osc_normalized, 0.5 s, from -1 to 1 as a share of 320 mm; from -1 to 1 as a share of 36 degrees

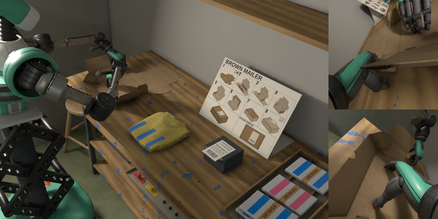R 493 0 11, 0 -1 -100, 20 98 -1, 96, tips 15 -13 120, 21 110 121, 3 117 119, -13 114 117, -28 111 97. L 649 181 0, 7 -16 -98, -41 90 -17, 16, tips 17 -25 106, 17 -69 108, 6 -44 74, -10 -40 66, -22 -39 59. Base. Camera -305 -1476 1060, 50 65 -58, 79 -61 0

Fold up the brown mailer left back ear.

[0.000, 0.000, 0.000, 0.000, 0.000, 0.000, -0.99, 0.000, -0.022, -0.002, 0.002, 0.004, 0.001, 0.000, 0.000, 0.000, 0.000, 0.000, 0.000, 0.000, 0.000, 0.000, -0.005, -0.052, 0.002, 0.000, 0.000, 0.000, 0.66, 0.000, 0.000, 0.000, 0.000, 0.000, 0.000, 0.000, 0.000, 0.000, 0.000, 0.000, 0.000, 0.000, 0.000, 0.000, 0.000, 0.000, 0.001]
